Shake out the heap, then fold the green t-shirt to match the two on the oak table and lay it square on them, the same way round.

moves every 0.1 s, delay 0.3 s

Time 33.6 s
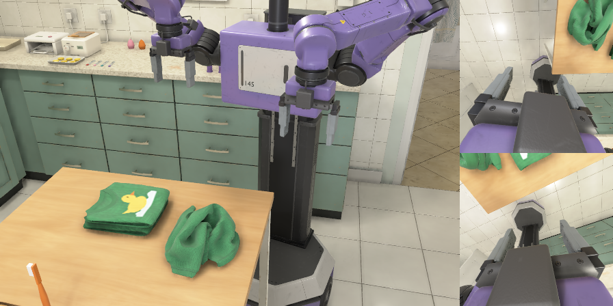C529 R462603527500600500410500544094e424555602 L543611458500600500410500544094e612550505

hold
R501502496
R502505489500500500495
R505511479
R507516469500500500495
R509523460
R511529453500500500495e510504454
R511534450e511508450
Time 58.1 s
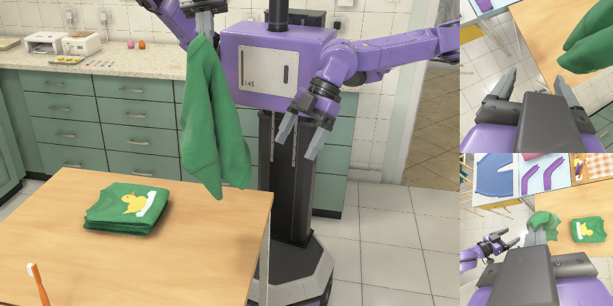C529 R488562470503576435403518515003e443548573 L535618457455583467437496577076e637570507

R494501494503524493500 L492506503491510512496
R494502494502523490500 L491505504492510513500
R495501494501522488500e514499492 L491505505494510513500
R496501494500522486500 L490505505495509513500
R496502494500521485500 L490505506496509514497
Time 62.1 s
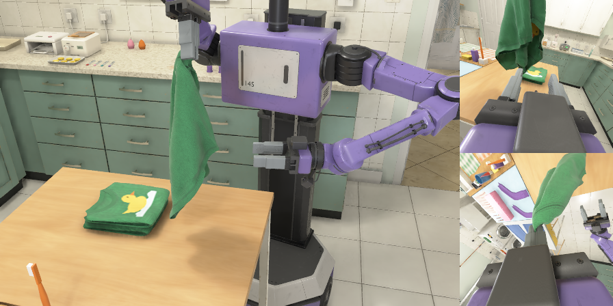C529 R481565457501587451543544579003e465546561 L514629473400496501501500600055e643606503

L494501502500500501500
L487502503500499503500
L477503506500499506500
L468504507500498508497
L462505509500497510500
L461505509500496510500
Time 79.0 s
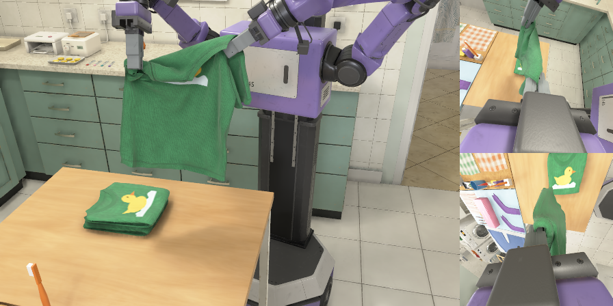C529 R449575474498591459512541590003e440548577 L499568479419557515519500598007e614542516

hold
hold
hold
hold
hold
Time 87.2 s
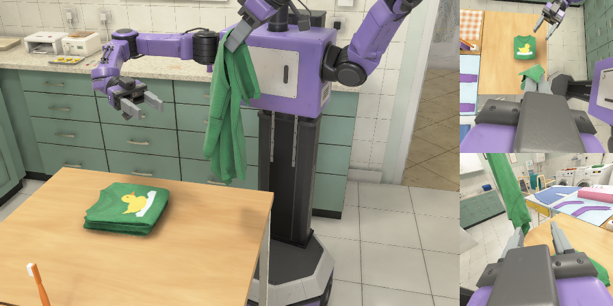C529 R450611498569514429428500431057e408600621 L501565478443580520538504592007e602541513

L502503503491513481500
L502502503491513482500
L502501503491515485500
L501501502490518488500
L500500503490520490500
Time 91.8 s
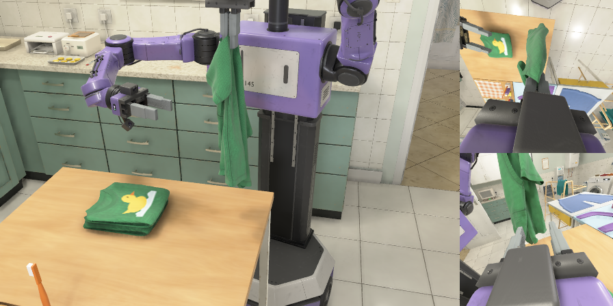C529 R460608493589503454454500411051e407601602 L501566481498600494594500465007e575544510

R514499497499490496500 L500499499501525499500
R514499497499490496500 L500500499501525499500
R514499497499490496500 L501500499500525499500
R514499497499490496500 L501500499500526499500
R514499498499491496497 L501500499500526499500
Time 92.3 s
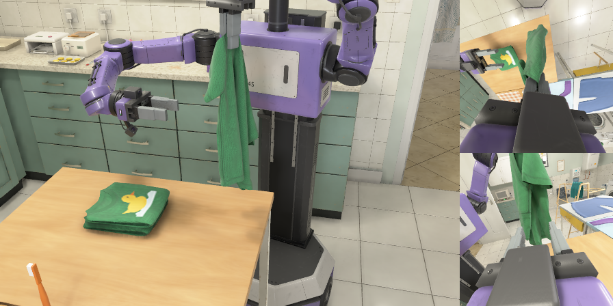C529 R465608492594498467467501406051e408602593 L501566481497600497576500435007e575546507

R515498498499491496500 L500500499501526498500
R515498499499491496500 L500500499501526498500e496501501
R515499499499490496500 L500500500501525498500
R514499499499490497500e508508480 L501499499501525499500e498497504
R514499499499491497500 L501499499501523499500
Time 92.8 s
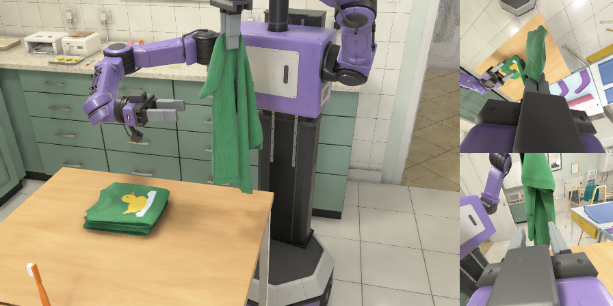C529 R470607491597493478478501402048e410604585 L501566480498600498553499415007e574549505

R513499499499492497500 L501500499501521499500e498497505
R510499500500494497500 L500500500500517499500
R508500500500495498500 L500500500500513499500
L500499500500508500500
hold
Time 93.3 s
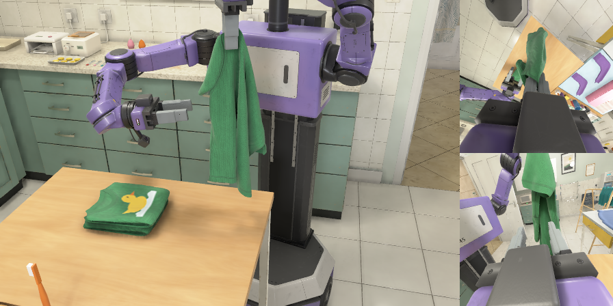C529 R475607490599488491491500400048e413606578 L501566480499600500522500402007e572548506

L501500500500502500500
hold
hold
hold
hold
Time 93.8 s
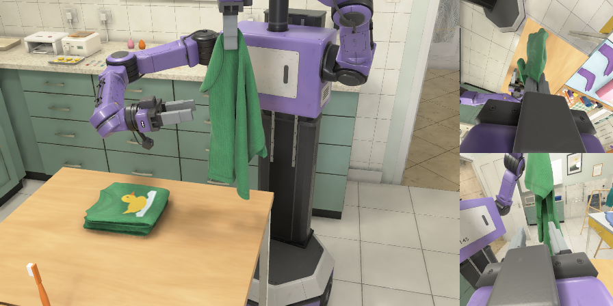C529 R478607490599486497497500400048e415607575 L501566480500600500507500400007e572548506

hold
hold
hold
hold
hold
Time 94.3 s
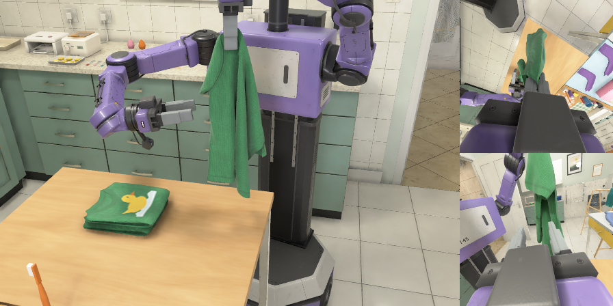C529 R478607490599486497497500400048e415607575 L501566480500600500507500400007e572548506

hold
hold
hold
hold
hold
hold
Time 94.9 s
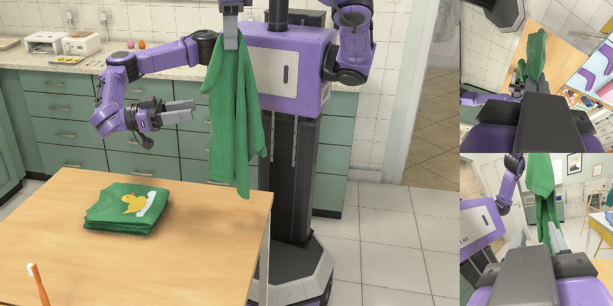C529 R478607490599486497497500400048e415607575 L501566480500600500507500400007e572548506

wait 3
R506499500500501500497
R513498499500502500500
R525497499500503501496
R534496499500504501492
R540496499500505501500
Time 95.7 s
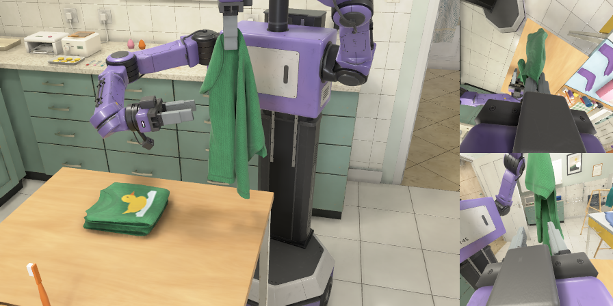C529 R478607490599486496496500400046e415607575 L501566480500600500507500400007e572548506

R542496499500505501500
R537496499500505501500
R529497499500504501500
R518498500
R509499500
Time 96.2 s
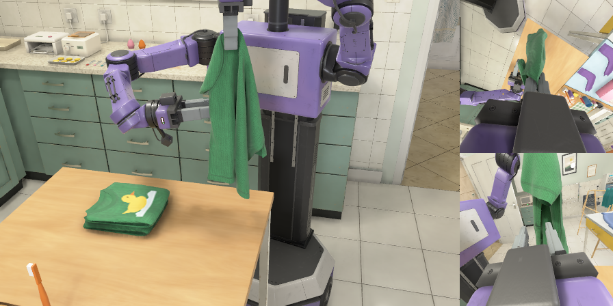C529 R490605490599487491491500400037e415606575 L501566480500600500507500400007e572548506

hold
hold
hold
hold
hold
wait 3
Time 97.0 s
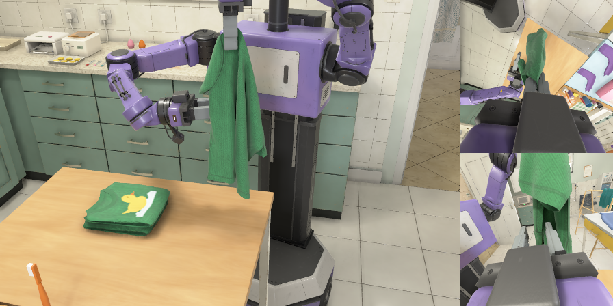C529 R498605489599488488488500401037e415605575 L501566480500600500507500400007e572548506

R503499500
R507499499
R513498498500501500500
R518497497
R521497497
R522497497500501500500
R519497497
R515498498500501500500
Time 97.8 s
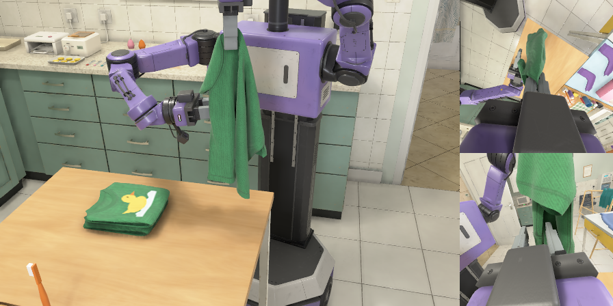C529 R502604489598488487487500401037e415605573 L501566480500600500507500400007e572548506

R509498499
hold
hold
hold
hold
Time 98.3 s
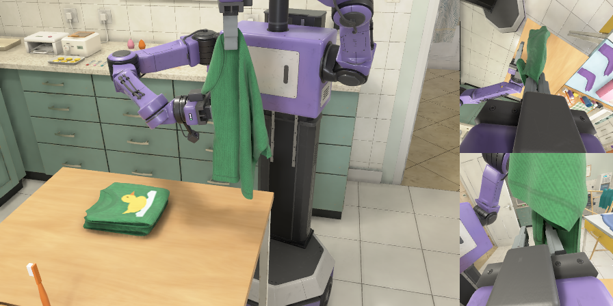C529 R508603488598488486486500401037e417605571 L502566480500600500507500400007e572548506

hold
hold
R500500500
hold
hold
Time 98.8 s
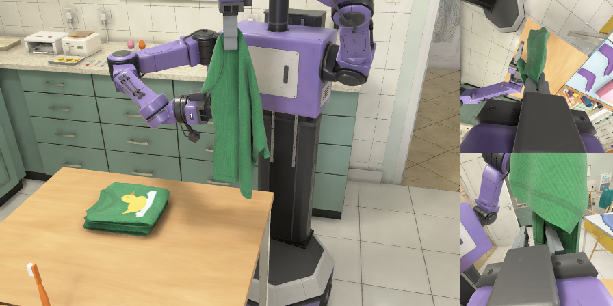C529 R508603488598488486486500401037e417605571 L501566480500600500507500400007e572548506

hold
R500500500500500500463
hold
hold
hold
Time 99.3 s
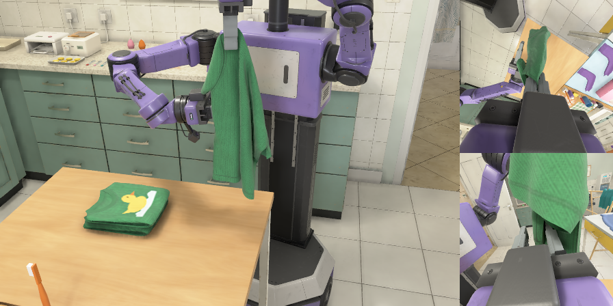C529 R508603488598488486486500401037e417605571 L501566480500600500507500400007e572548506

hold
hold
hold
hold
hold
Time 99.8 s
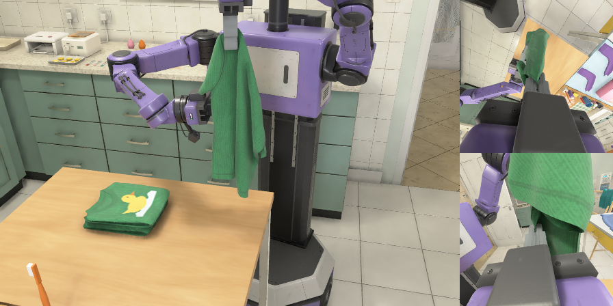C529 R508603488598488486486500401003e417605571 L501566480500600500507500400007e572548506

hold
hold
hold
hold
hold
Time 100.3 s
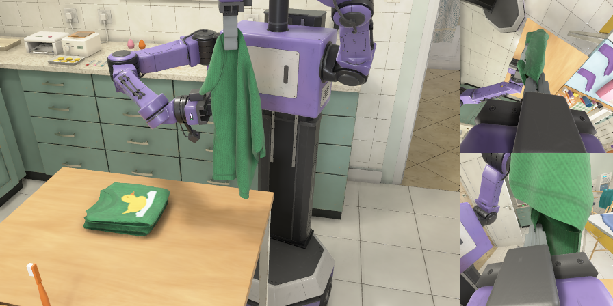C529 R508603488598488486486500401003e417605571 L501566480500600500507500400007e572548506

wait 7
R499499500500500501500 L500499500500498500500
R498499501500500502500 L501500500500494500500
R496497502500500504500 L501500499500490500500
R495497503501501506500 L502500499500486500500
R493495503501501507500 L502500499500481500500
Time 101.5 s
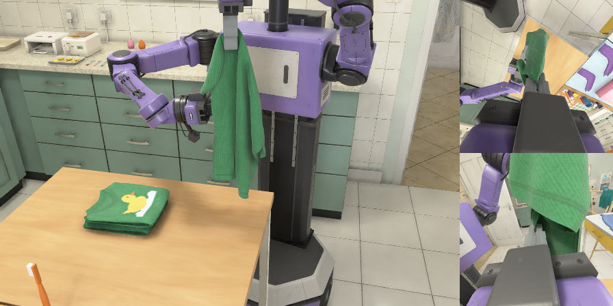C529 R508603488598488486486500401003e417605571 L501566480500600500508500400007e572548506

R491494503501501508500 L503501499500478500500
R490494503501501509500 L503501498500476500500
R490493502502501509500 L503501498500476500500
R490493502502501510500 L503501498500476500500
R489493502502501510500 L503502498500475500500
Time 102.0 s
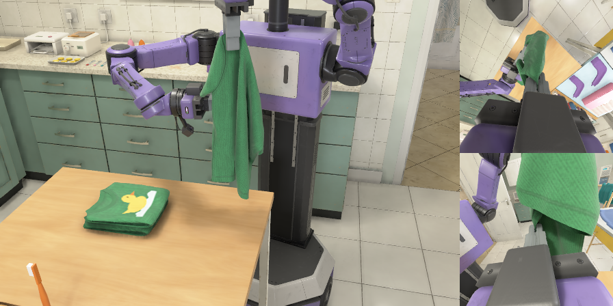C529 R506602489599495485485500401003e416601573 L502566479500600500527500404007e573547508

R489493502501501510500 L503502498500475500500
R489493502501501509500 L504502498500475500500
R489493501501501509500 L504502498500475500500
R489492501502501509500 L504501498500475500500
R489492501502501510500 L504501498500475500500
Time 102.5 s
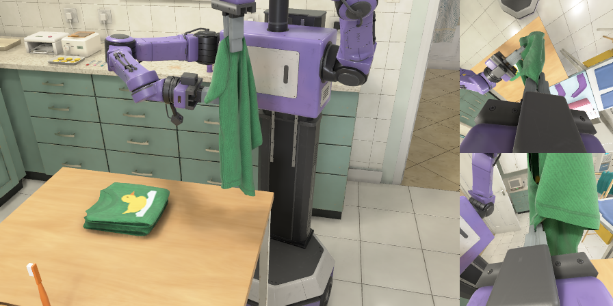C529 R502599490598508484484500401003e415593575 L503567478500600500557500417007e574545510

R489493501502501511500 L504502498500476500500
R489492501502501513500 L503502498500475500500
R488493501503501514500 L504502498501475500500
R488492500503501514500 L504502498501475500500
R487492500503501514500 L504502498501476500500
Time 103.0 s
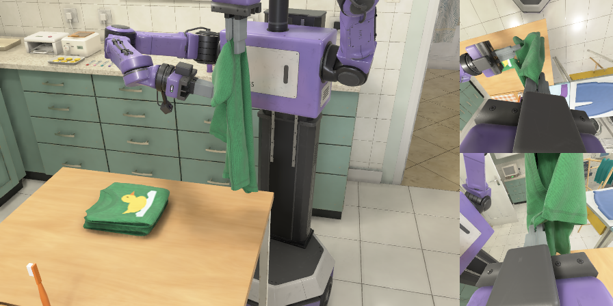C529 R497596490596523483482500402003e415587578 L505568478500600500582500443007e575542512

R487492499503500514500 L504502498501476500500
R486491499503500514500 L504503498502475500500
R486491498503501514500 L504503498502475500500
R486491498503501514500 L504503498502475500500
R486491498502501515500 L503502499501475500500
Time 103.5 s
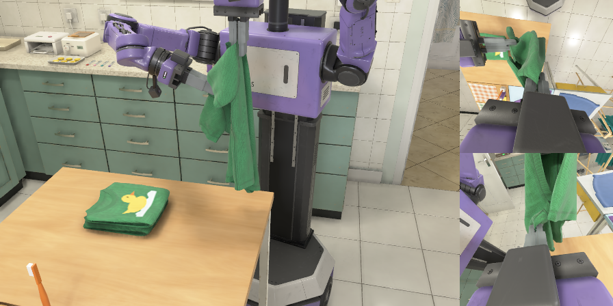C529 R492593490590541483481500402003e417578579 L506569477500600502596501474007e576541514

R486490498503501515500 L504502499501475499500
R486490497502501515500 L504502498501476499500
R486490497503501514500 L504503498501476500500
R486491497503501514500 L504503498501476500500
R487490497503501514500 L503503498501475500500
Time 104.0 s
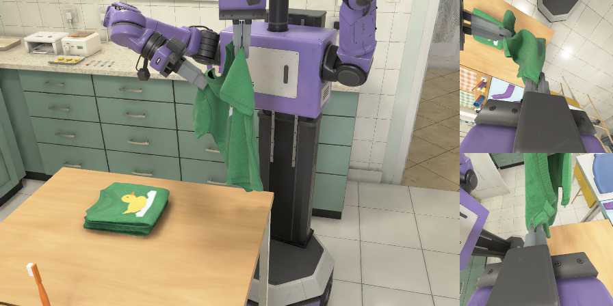C529 R487590489581556484480500402003e420570578 L507570476499600503600501504007e576539516

R487490497503501515500 L503503498502475500500
R488491497503501516500 L503503499501475501500
R487491497504500517500 L503503499501475501500
R487490497504500517500 L503503498501475501500
R487490497504500517500 L503502498501475501500
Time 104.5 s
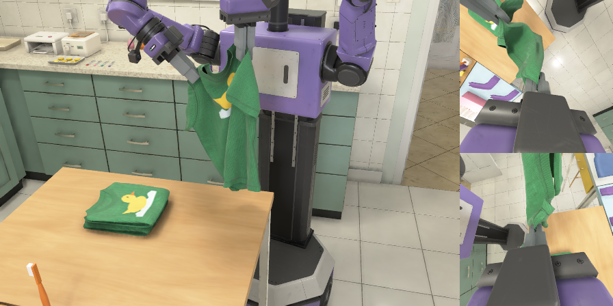C529 R481586488567572486479500402003e426563576 L509571475498600505592500539007e577538519

R488490497503501517500 L502503498501475501500
R487490497504501517500 L502503498501476501500
R487490497504501517500 L502503499501476501500
R488489497504500517500 L503503498501476501500
R488489496504500518500 L503503498501475501500
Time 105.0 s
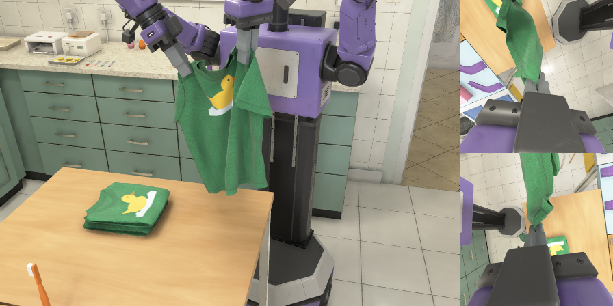C529 R476582486549586489479500402003e433556572 L510572475495600505574500568007e578536521

R488489496503500518500 L503502498501475501500
R488489496503501517500 L502503499501475501500
R489490496503501516500 L502503499500477501500
R490491496503501514500 L502502499500479501500
R492492497503500512500 L501502499500483501500
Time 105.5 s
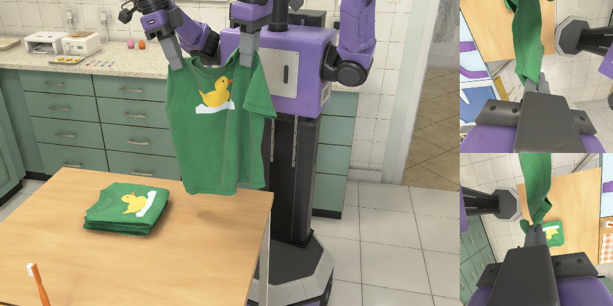C529 R471578485528596494478500402003e443551568 L511574474492600504548500588007e578535524

R494494497502500509500 L501501499501488501500
R496496498 L500501499501492501500
L500501500500496500500
R499499500 L500500500
hold
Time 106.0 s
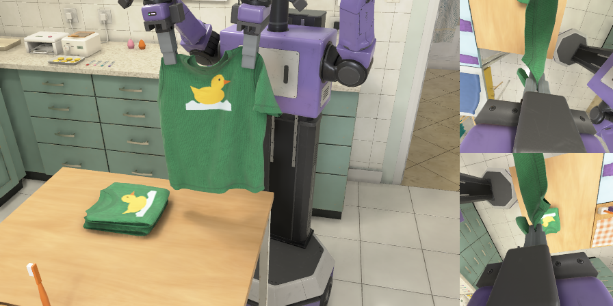C529 R468575484512599497478500403003e452549563 L511574473490599502525500597007e578534527

L500500500500500500500
L501500500
hold
hold
hold
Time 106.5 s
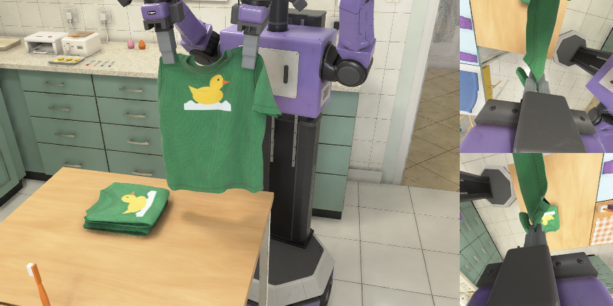C529 R467575483510599498477500403003e453549563 L511575473490599502522500597007e578533528

hold
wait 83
R502491503498500501500e498499503 L502493503498494497500
R503483505496500501500 L504487505497488494500
R505476508495500501500 L505481507495483492500
R505473509494500501500 L506479508495481490500
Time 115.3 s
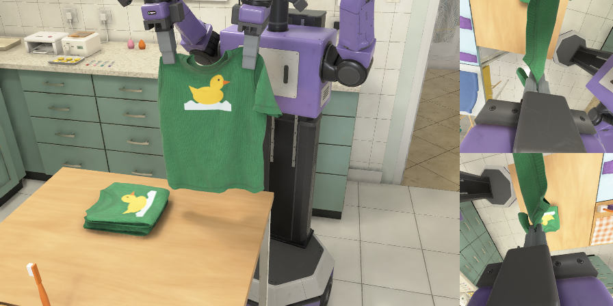C529 R467575483510599498477500403003e453549563 L511575473490599502522500597007e579533528

R505472509494500501500 L506478509495480490500
R505472508494500502500 L507479508495479490500
R506472507494500502500 L507479507494479490500
R506472508494500502500 L507478508494480490500
R506472508493500502500 L507478509494480490500
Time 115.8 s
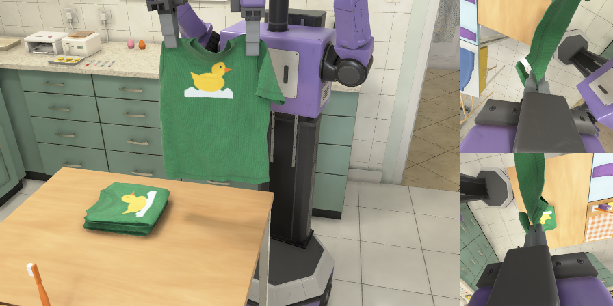C529 R469565486509599491478493403003e453547566 L513568476501600495500505600007e574533533

R506478510 L508484511496481490500e486504504
R507511520502500499500 L509516520503486491500e503498503
R509550531511500497500 L510553530512492492500e519494500
R509573536516500496500 L510573535516497494500e530493491
R507559529513500497500 L507559528513499496500e525496489
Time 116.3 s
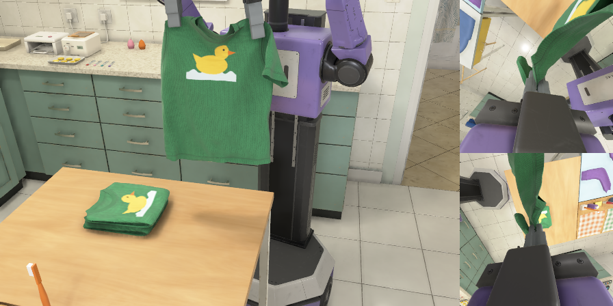C529 R471555489506598483478485404003e456543570 L516560479516598491475513596007e567534537

R503525513506500498500 L503524513505500498500e516499488
R498475490495500501500 L498474490495500501500e501502491
R494434471486500503500 L493434472486500504500
R493426467484500504500 L492426467484500504500
R495446476488500503500 L495446476488500503500
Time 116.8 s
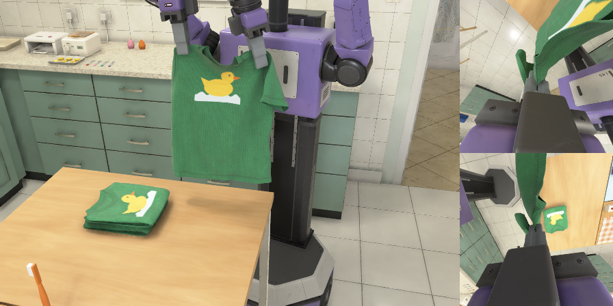C529 R474574499510599496477498403003e445544578 L519579489523597505471502596007e574532535

R499490495497500501500 L499490495497500500500
R503537517507500498500e477504513 L504537517508500498500
R507572533515500496500e460509521 L507572533515500496500
R507569533515500496500 L508568533515500496500
L505543521
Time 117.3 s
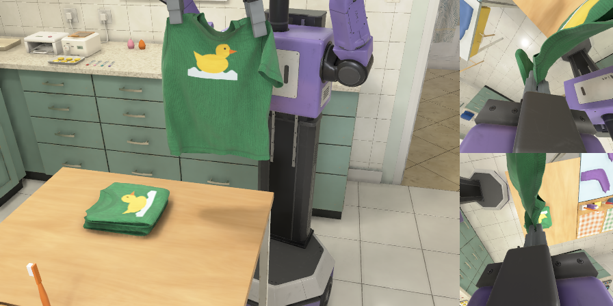C529 R472556491507598483478485404003e455541572 L517561481520598493470513595007e569534532

R501495499500500500500 L500494498499500501500
R496449477490500503500 L496449477489500503500
R493423466484500504500 L493423466484500505500
R494435472486500504500 L494436472486500503500
R497469487492500502500 L497469486493500501500
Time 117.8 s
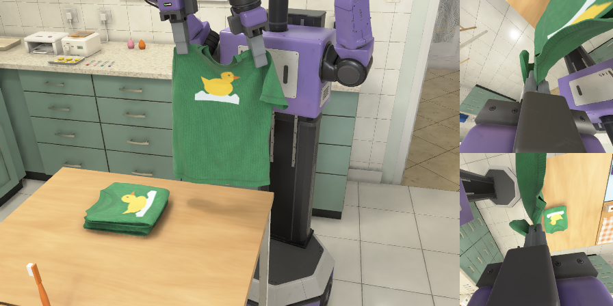C529 R473572498510599495477497403003e445544578 L518577488523597504471503596007e575532533

R502519509503500500500e486502508 L502520508503500499500
R506561527512500497500e464507520 L506561528513500497500e523493502
R507574535516500496500e460510521 L508574535516500496500e526493500
R506556528 L507555527
R503526513 L503526513507503498500
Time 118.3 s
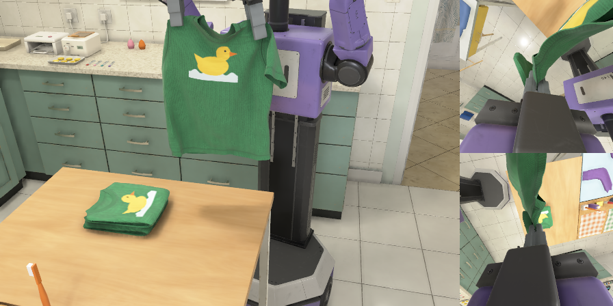C529 R472558492507599485477487403003e455542573 L517563482520598495470511595007e569534533

R501500499 L500500499503508500500
R499485491 L498485491501514500500
R497478486501500500500 L497478486500517500500
R496478486 L497477485500518500500
R496481488 L497480487500515500500
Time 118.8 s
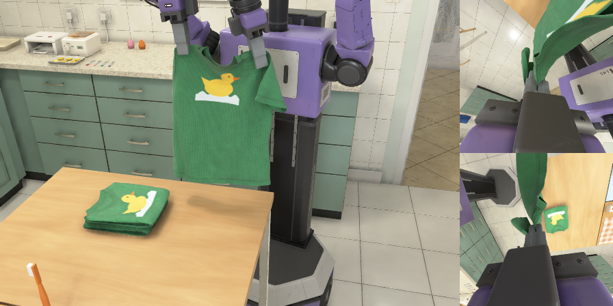C529 R474573499510599497477499403003e445544578 L519579489524597506475500597007e575532532

R498485491 L498485490500511500500
hold
R500495498
hold
L499499500500501500500
